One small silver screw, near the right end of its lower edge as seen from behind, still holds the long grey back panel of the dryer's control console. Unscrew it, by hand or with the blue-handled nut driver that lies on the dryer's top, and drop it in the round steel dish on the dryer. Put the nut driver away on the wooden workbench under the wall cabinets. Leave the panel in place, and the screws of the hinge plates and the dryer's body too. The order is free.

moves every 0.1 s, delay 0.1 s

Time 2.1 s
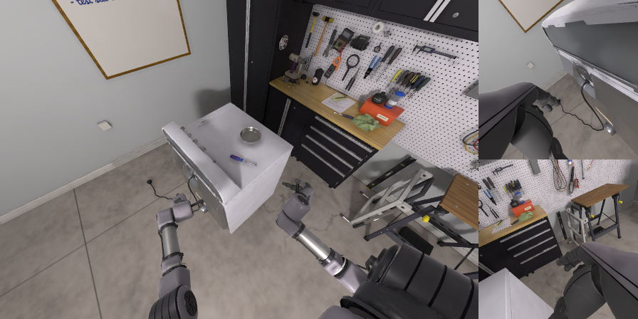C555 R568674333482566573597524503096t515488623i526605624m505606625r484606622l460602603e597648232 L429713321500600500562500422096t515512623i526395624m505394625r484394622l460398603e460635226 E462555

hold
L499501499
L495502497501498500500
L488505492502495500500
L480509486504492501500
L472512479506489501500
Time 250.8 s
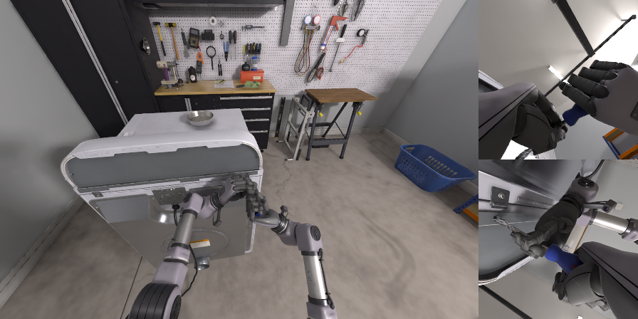C540 R512605332477408531403525503000t522563609i521541570m505539567r489534559l473536555e555653234 L514620346598503518497600499000t514455622i521450625m505453624r489451622l470443608e450630263 E500540

Rt504519482m500503495
R496504506498497496500
R490507505500497482500
R485509504502497468500
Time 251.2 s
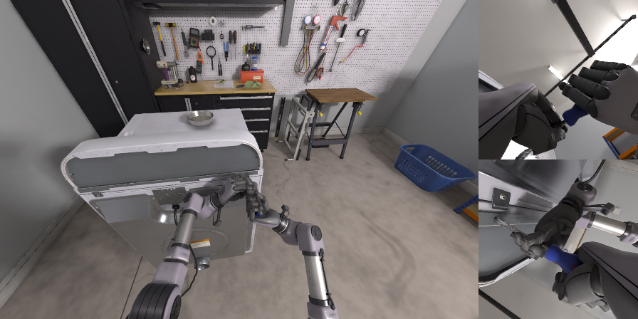C540 R512605332474409531404528503000t522564608i521541570m505538566r489534559l473536554e555653234 L514620346598503518497600499000t514455622i521450625m505453624r489451622l470443608e450630263 E500540

R483511504503497459500
R484512504503498461500
R490509505501498475500
R494506505t504520482m500505500
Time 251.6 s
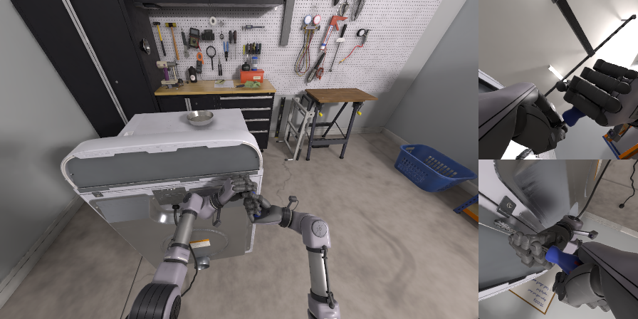C540 R505608332434430526428569506000t522563607i521540568m505537564r489534557l473536553e554651238 L514621346598503518497600499000t514455622i521451625m505453624r489451622l470443608e450630263 E500540

R497505505499498496500m500507501
Rm500508503
R497505505498499496500
R495507505499499488500m500508504
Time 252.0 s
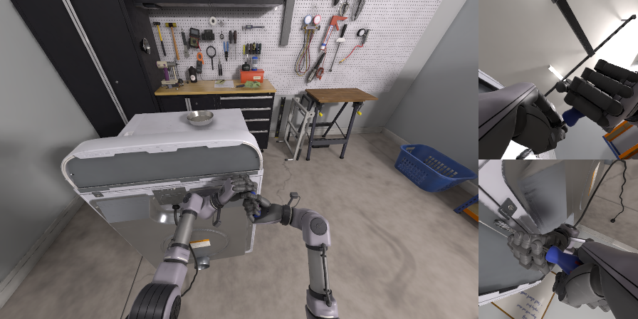C540 R504609332428435525434575506000t522563607i521540569m505537565r489534556l473536553e553650240 L514621346598503518497600499000t514455622i521450625m505453624r489451622l470443608e450630263 E500540

R492511504501499478500
R492513504501499473500m500500495
R493513504501499473500t504520481m500499491
R496510505499499482500
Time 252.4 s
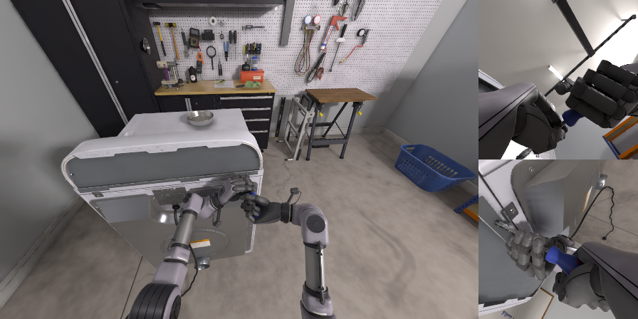C540 R502612331415453523454588510000t522563607i521540569m505542570r489533556l473536553e548648243 L514621346598503518497600499000t514455622i521451625m505453624r489451622l470443608e450630263 E500540

hold
hold
hold
R498509505499500489500
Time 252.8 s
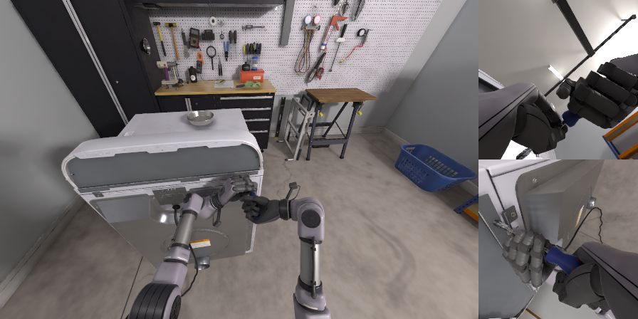C540 R501614331409466522468594511000t522564606i521540569m505539567r489533555l473536553e544646245 L514621346598503518497600499000t514455622i521451625m505453624r489451622l470443608e450630263 E500540

R497513505501501478500
R497514505501501473500
R498514505501500475500t504520481
R500511504500500483500
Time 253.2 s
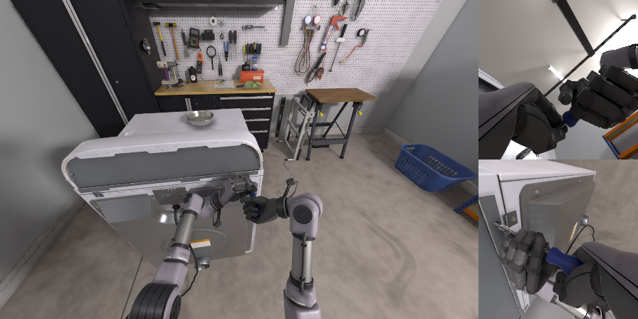C540 R500618331403488522491599514000t522564606i521540568m505538566r489533557l473535553e536642248 L514621346598503518497600499000t514456622i521451625m505453624r489451622l470443608e451630263 E500540

R500507504
hold
hold
Rt499503501i500502495m500505499r500506503l500501502
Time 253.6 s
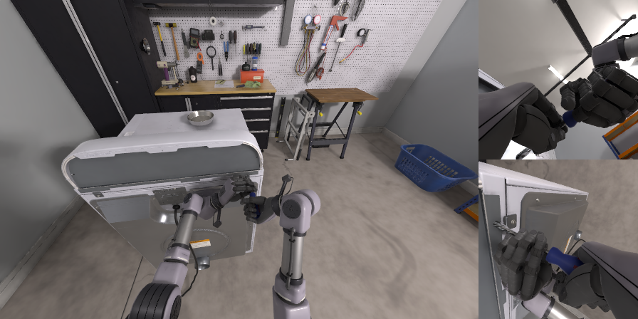C540 R499620331402500522504599516000t522564606i521540568m505537565r489534557l473535553e531640249 L514621346598503518497600499000t514456622i521451625m505453624r489451622l470443608e451630263 E500540

Rt492471514i500501492r499507504l500502503
Rt492468515m500506500l499503503
Rt492466511i500500491m500506500r499507503l499504501
Rt494468505i500501491m500506501l499504499
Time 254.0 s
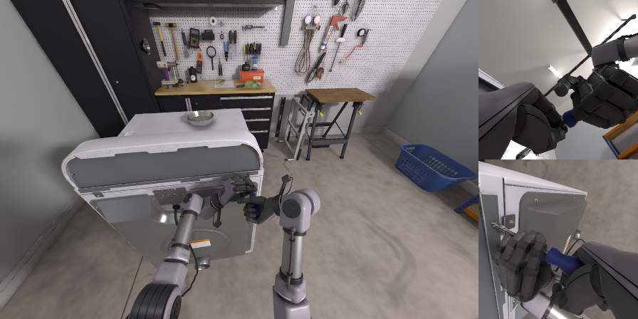C540 R499620331402501522504599515000t516542619i521538567m505537566r489535561l473536556e531640249 L514621346598503518497600499000t513456622i521451625m505453624r489451622l470443608e451630263 E500540

Rt495476502r499506500l499503496
Ri500502493r500502494l500501494
Ri500502495r500501491l500500494
Ri500503496l500500494
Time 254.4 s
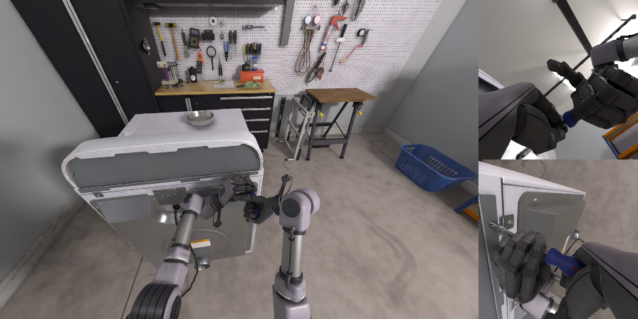C540 R499621331402502522505599514012t509510624i521536566m505536567r489539565l473538556e531639249 L514621346598503518497600499000t514456622i521451625m505453624r489451622l470443608e451630263 E500540

hold
hold
R500498501499492510500i500504498m500503494l500500499
R499493498499485521500i501505500m500500491
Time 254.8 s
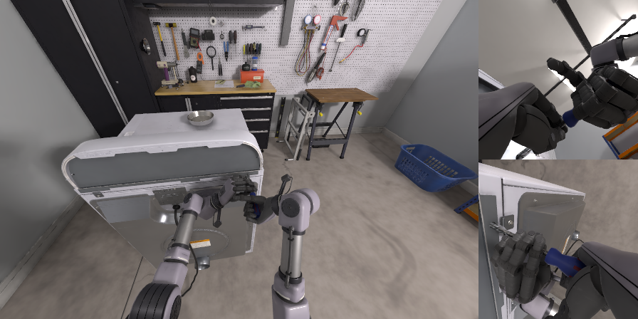C540 R499621331403502522506599514015t509508624i521536566m505540570r489537563l473536555e530639249 L514621346598503518497600499000t514456622i521451625m505453624r489451622l470443608e451630263 E500540

R502488497500481531500i501506501m500500490l500501499 L494495503501500500500r501508496
R503484496500482538500i501507502m500501490l500502498
R507482498499486547500m500501490l499502496 Ll499499500
R512482501497491553500i500504498m500502492l499502496
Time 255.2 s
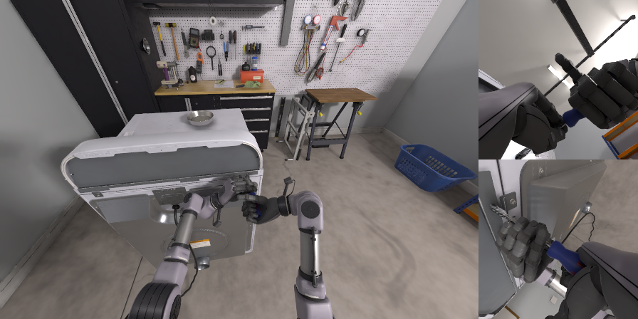C540 R499614328406465503466593510016t509508624i521540568m505538565r489538563l473536556e548644249 L514621346598503518497600499000t513455622i521451625m505453624r489451622l470443608e450630264 E500540

R517483504496495557500i500501494m500504496l500502496
R519485505495498558500i500498494m500503503l500499501
R521490506494499557500i500499492m500505505l501497504 L493496503l499499501
R523494507494500556500m500507504l501498505
